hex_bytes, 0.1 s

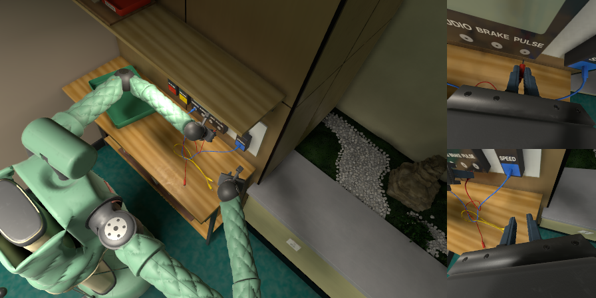R 173 1275 638, 20 68 71, 96 0 -27, 22. L 73 1320 905, 46 73 50, 74 0 -68, 11. Base. Camera 1501, 8 85 52, 100 -10 0

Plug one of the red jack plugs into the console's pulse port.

800800800800800800CD48157FB824800800800FFF800800800
